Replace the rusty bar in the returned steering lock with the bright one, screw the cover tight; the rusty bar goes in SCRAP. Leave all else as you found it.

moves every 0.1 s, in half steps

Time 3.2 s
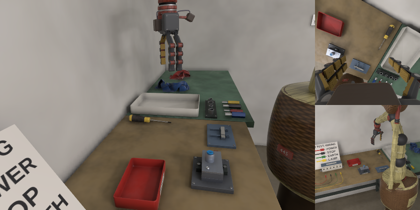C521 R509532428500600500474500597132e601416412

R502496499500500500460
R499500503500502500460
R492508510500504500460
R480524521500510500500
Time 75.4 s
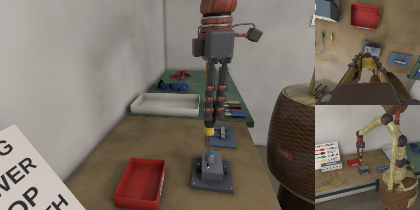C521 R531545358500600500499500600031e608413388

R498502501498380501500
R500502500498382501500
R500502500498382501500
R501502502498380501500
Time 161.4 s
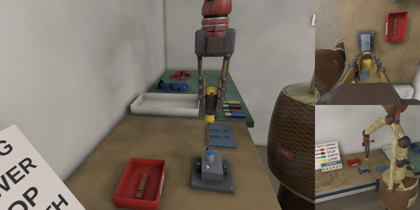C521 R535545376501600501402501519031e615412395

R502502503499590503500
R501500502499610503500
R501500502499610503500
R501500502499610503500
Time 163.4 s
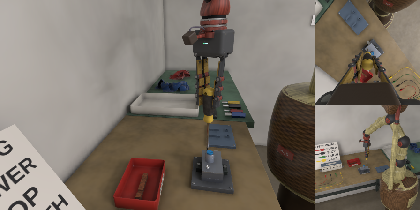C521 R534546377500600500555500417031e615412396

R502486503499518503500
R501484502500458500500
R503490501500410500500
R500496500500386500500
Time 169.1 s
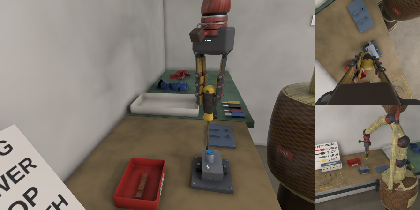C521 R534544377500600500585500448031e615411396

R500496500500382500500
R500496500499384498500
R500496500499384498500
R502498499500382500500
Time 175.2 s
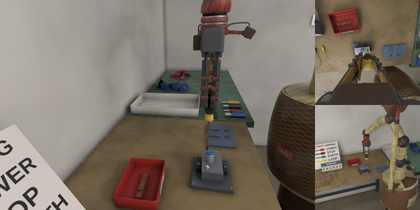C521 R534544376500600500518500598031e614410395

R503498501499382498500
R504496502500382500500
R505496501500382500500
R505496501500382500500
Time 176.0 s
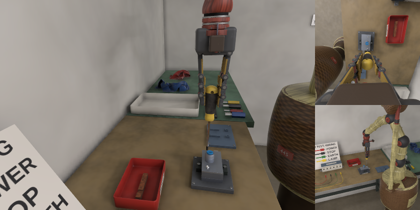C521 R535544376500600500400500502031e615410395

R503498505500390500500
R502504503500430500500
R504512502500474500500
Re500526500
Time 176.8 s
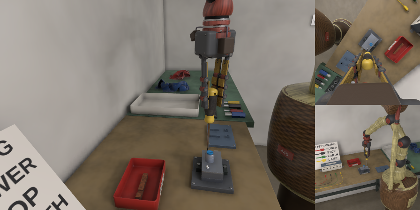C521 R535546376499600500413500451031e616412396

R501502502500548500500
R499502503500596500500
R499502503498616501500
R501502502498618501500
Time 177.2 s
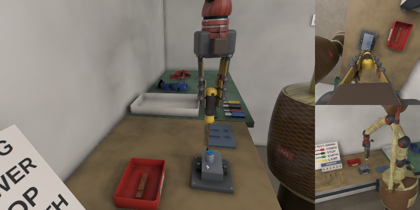C521 R535546376500600500400500503031e615412395

R500502500499620503500
R500502500501620502500
R499502503498620501500
R499502503499620503500
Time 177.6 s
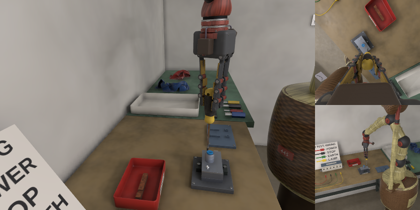C521 R535546376501600501437500578031e614412395

R499502503499620503500
R499502503499620503500
R500502504499620503500
R500502504499620503500
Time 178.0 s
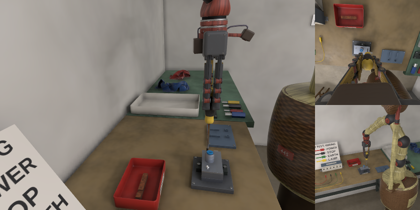C521 R534546376501600500519500598031e614412395

R500502504499620503500
R502502503499620503500
R502502503501620502500
R502502503501620502500
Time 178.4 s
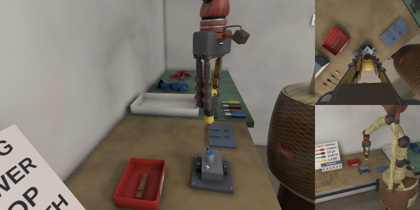C521 R534546376501600500581500559031e614412395

R502502503501620502500
R503502505499620503500
R505502504499620503500
R504502502501620502500
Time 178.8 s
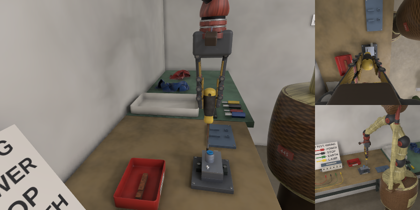C521 R534546377501600500594499466031e614412396

R504502502501620502500
R504500502501612502500
R504494502501572502500
R501486502501520502500
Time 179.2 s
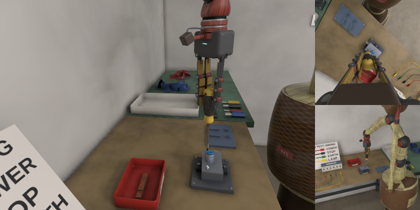C521 R535546377500600500548500412031e615412396

R501484502500458500500
R501490502500410500500
R501496502500388500500
R501498502500382500500
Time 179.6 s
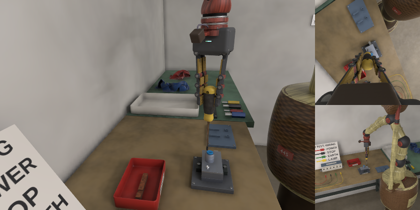C521 R535544377500600500585500448031e615411396

R501498502500382500500
R501496502499382498500
R500496500499382498500
R500496500500384500500
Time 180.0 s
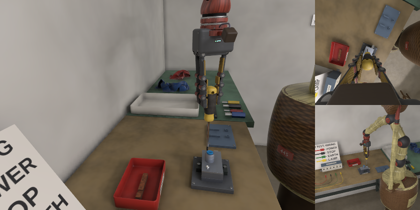C521 R534545376500600500595500531031e615412396

R501496502500384500500
R503496501500382500500
R503496501500382500500
R503496501500382500500
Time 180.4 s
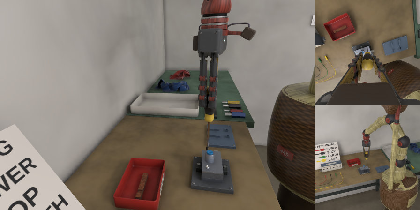C521 R534545376500600500538500592031e615411395

R503496501499382498500
R503498501499382498500
R502498503500382500500
R504496502500382500500
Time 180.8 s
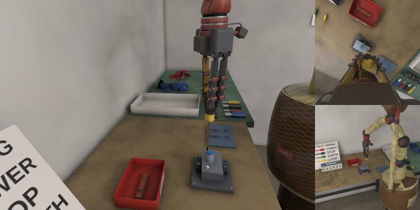C521 R535545376500600500454500589031e615411395

R504496502500382500500
R504496502500382500500
R502496503500382500500
R502496503500382500500
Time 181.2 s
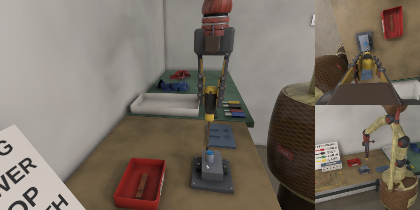C521 R535544376500600500403500523031e615411396

R503498505500384500500
R505500504500392500500
R502504503500430500500
R501510502500472500500
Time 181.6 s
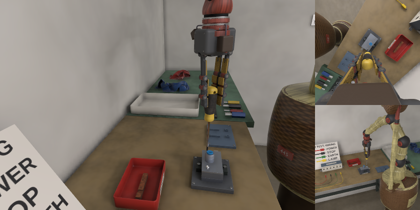C521 R535545376500600500412500453031e615411396

R501510502
hold
hold
R503502501498544501500
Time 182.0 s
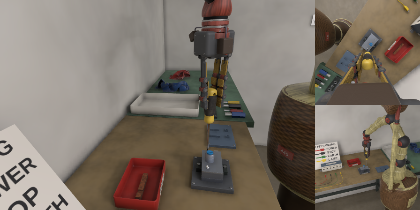C521 R535546376500600500413500451031e614412395

R503502501498590501500
R500502500498608501500
R500502500498610501500
R500502500498610501500
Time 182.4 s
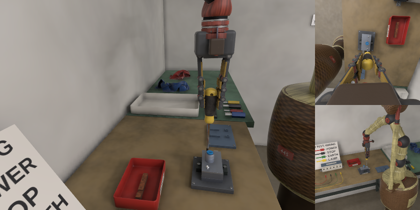C521 R535546376500600501402500519031e614412395

R501502502499610503500
R499502503499610503500
R499502503499612503500
R499502503499612503500
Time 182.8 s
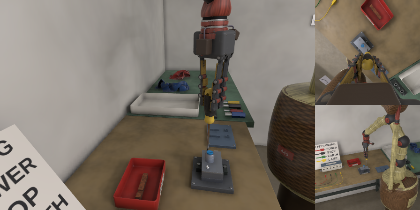C521 R535546376501600501445500583031e613412395

R499502503499610503500
R500502504499610503500
R500502504499610503500
R500502504499610503500
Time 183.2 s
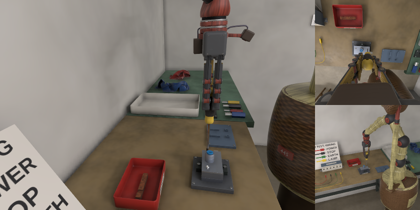C521 R534546376501600500521500598031e613412395

R500502504499610503500
R500502504501610502500
R502500503501604502500
R502494503501568502500
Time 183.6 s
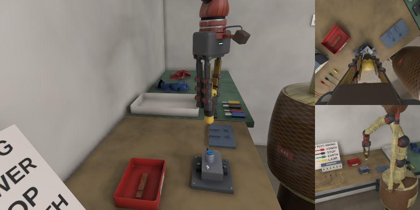C521 R534546376501600500583499555031e613412395

R502486503501520502500
R502486503501460502500
R503490501501416502500
R503496501500396500500
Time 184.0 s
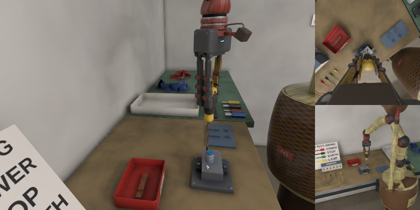C521 R534545376500600500571500571031e615411395

R500496500499392498500
R501498502499392498500
R503498501500392500500
R504496500500392500500
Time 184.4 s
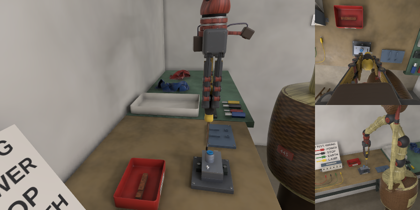C521 R534545376500600500499500600031e614411395

R504496500500392500500
R504496502500392500500
R502496503500392500500
R502496503500392500500
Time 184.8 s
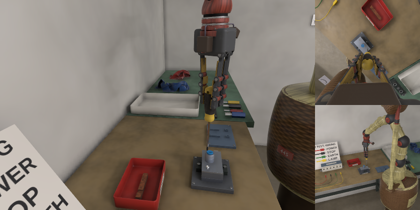C521 R535545376500600500428500570031e615411395

R504496502500392500500
R504498502500392500500
R502496503500392500500
R502496503500392500500
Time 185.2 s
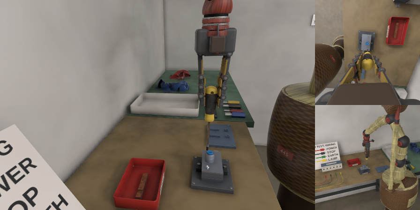C521 R535545376500600500400500498031e615411395

R502498503500398500500
R502506503500436500500
R503512501500476500500
R503508501
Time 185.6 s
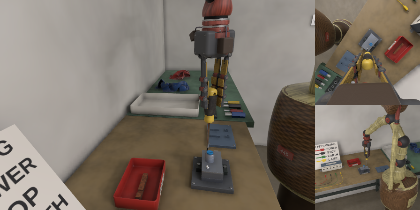C521 R535546376500600500413500451031e614411395

Re500520500
R502502503
hold
R502502503500506500500
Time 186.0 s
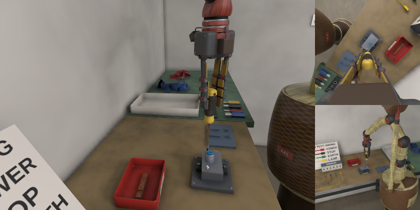C521 R535546376500600500413500451031e615412395

R501502502500536500500
R501502502500570500500
R501502502498586501500
R502502503498590501500
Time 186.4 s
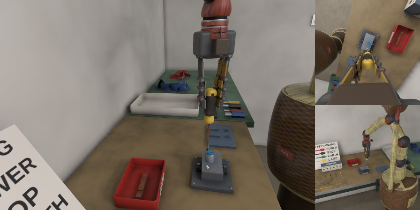C521 R535546376500600500401500490031e614412395

R501502502498590501500
R501502502499590503500
R501502502501590502500
R501502502499590503500
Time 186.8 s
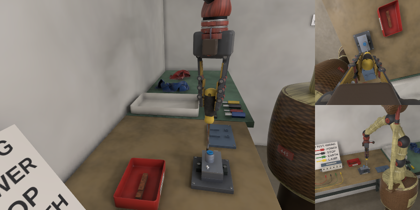C521 R535546376500600501414500552031e614412395

R502502503499590503500
R502502503499590503500
R500502504498592501500
R500502504498592501500
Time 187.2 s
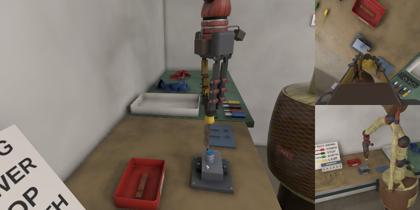C521 R535546376500600500463500593031e614412395

R502502503499590503500
R501502502501590502500
R501502502501590502500
R502502503501590502500
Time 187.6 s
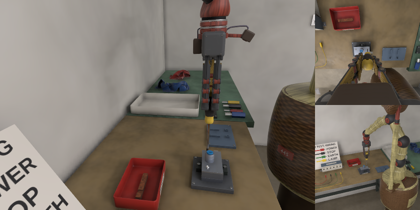C521 R534546376501600500527500596031e613412395

R502502503499590503500
R502502503499590503500
R502502503499590503500
R502502503501584502500
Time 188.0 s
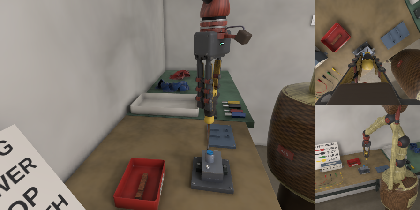C521 R534546376501600500579500561031e614412395

R502502503501556502500
hold
hold
hold
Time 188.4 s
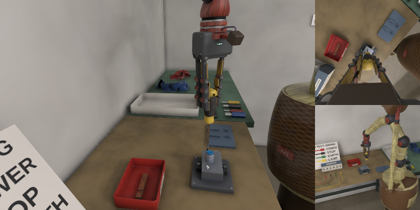C521 R534546376501600500592499540031e614412395

R502502503499536503500
R502502503501572502500
R502502503501586502500
R503502501501588502500
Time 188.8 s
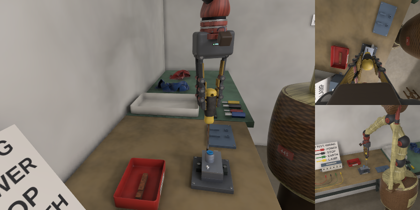C521 R535546377501600500600499502031e614412395

R504502502501590502500
R504502502501584502500
R502502503499554503500
R502502503499524503500
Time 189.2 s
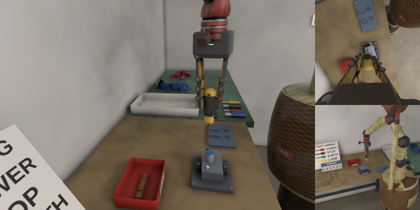C521 R535546377500600500588500453031e614412395

Re502514499
hold
hold
R501502502501526502500
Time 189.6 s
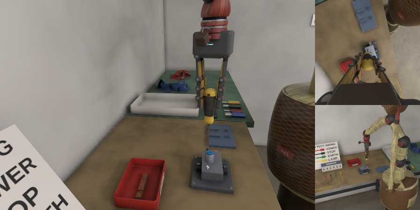C521 R535546377500600500587500451031e614412396

R501502502501546502500
R502502503501538502500
hold
hold
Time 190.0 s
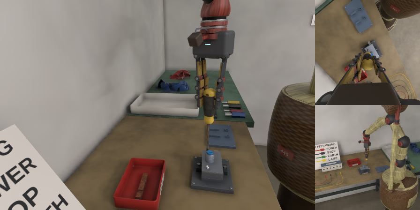C521 R535546376500600500576500435031e614412395

hold
R502492503501498502500
R502482503501490502500
R501478502500478500500
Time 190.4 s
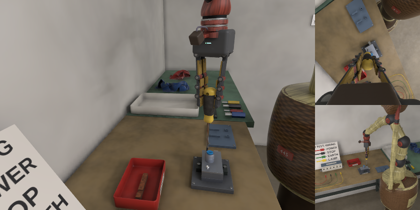C521 R534545377500600500579500439031e615412396

R502480499500464500500
R502484496500438500500
R500480493500414500500
R500478493500398500500
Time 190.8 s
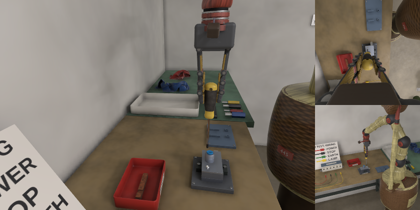C521 R535541375500600500599500485031e617411396

R502478492499392498500
R501478490499390498500
R499482487499390498500
R499486482500388500500
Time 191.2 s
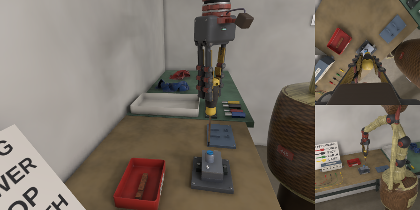C521 R534538372500600500579500561031e618410395

R499488479500388500500
R501490478500390500500
R501492478499390498500
R499496479499388498500
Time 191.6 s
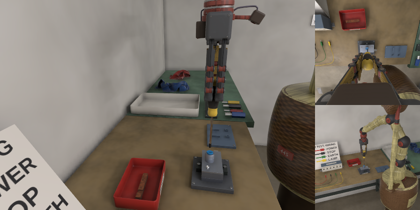C521 R534537367500600500509500600031e618410394

R499498479500388500500
R500502481498388501500
R502502480498388501500
R500504481499390498500
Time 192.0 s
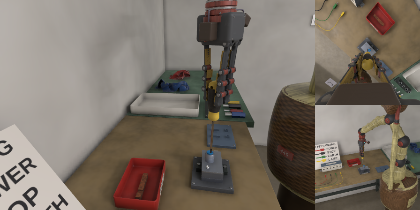C521 R534538362500600500434500575031e616411392

R501506483500390500500
R501508486500388500500
R503510489498388501500
R503512493498388501500
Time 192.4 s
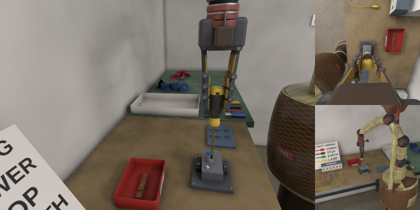C521 R534540359500600500400500503031e615411391

R501512495500390500500
R501510497500390500500
R501506497500388500500
R503502501500388500500
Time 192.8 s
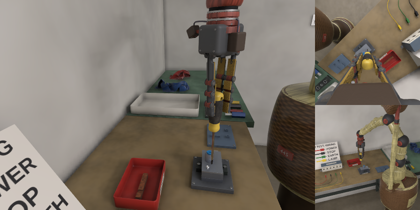C521 R534543358500600500430500429031e613412390

R503498501500390500500
R502496503500394500500
R502496503500402500500
R502496503500426500500
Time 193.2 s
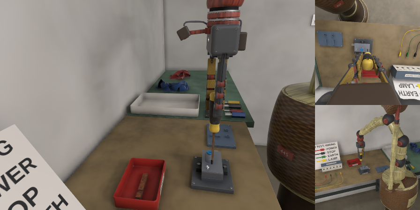C521 R534543358500600500496500400031e613412390

R501496502500450500500
R501496502500474500500
hold
hold
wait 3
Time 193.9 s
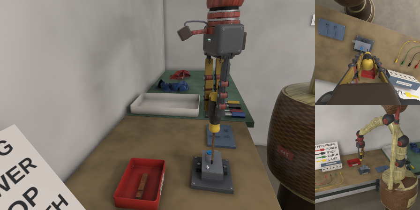C521 R534543358500600500512500401031e613412389

R491500505
R482502509
R484504507
R495504503
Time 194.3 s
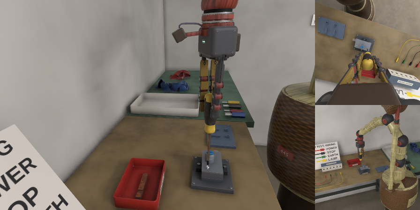C521 R531544358500600500512500401031e610413389

R504506502
R504510502500508500500
R502506503500548500500
R501504502500592500500
